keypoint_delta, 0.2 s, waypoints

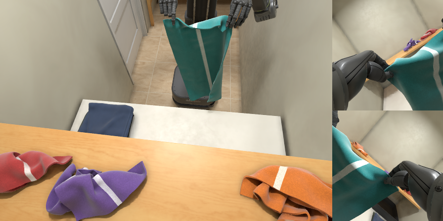R -15 475 624, 1 79 -62, 1 -62 -79, 0, tips 14 46 103, 13 55 105, 5 38 53, -8 36 47, -18 35 43. L 186 474 590, -33 77 -54, 16 61 78, 0, tips 14 -34 104, 18 -44 106, 4 -42 106, -10 -38 102, -23 -39 92. Base. Camera 977, -8 88 46, 100 9 0

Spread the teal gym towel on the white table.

R499501497501500501500501501t506536473i508461477m500500500r500499500l500500500 L499501497500500501500500501t506461473i496528485m500514492r500500500l500499500 B500500500
